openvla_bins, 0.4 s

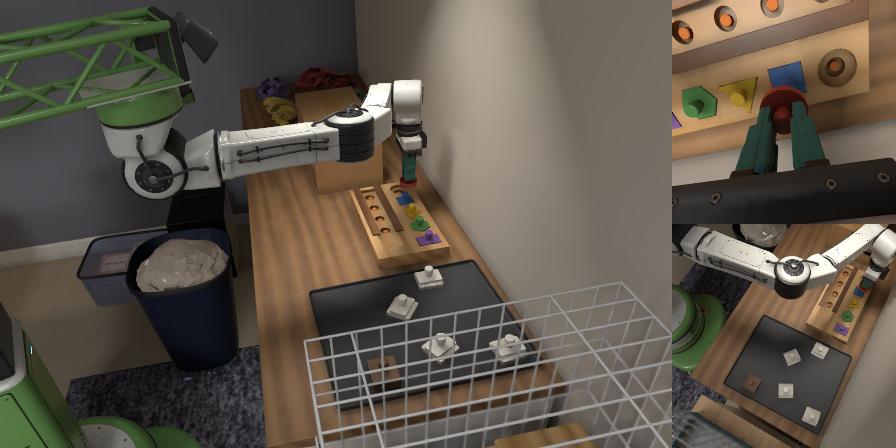R 200 -140 1448, 8 82 56, -12 -55 82, 18. Base. Camera 852, -7 -82 -57

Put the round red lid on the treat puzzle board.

115 123 182 128 128 128 1 128 128 128
